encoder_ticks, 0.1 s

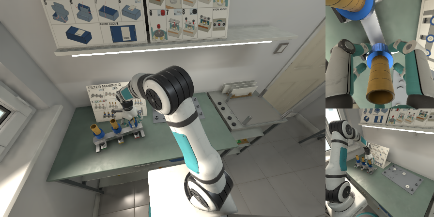R joints -33 31 100 0 48 95, 522 299 131, 1 1 -100, 47 -88 0, 66, tips 0 -41 147, 39 -13 147, 24 34 147, -24 33 147, -39 -12 146. Torso joints 713. Base. Camera 20 175 817, 65 -12 -75, -18 -98 0
1676,2402,3189,2051,2594,3125,66,0,-41,147,39,-13,147,24,34,147,-24,33,147,-39,-12,146,713,0,0,2048

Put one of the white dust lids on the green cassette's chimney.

1676,2372,3181,2050,2634,3125,66,0,-41,147,40,-13,147,25,34,147,-24,34,146,-39,-12,146,713,0,0,2048
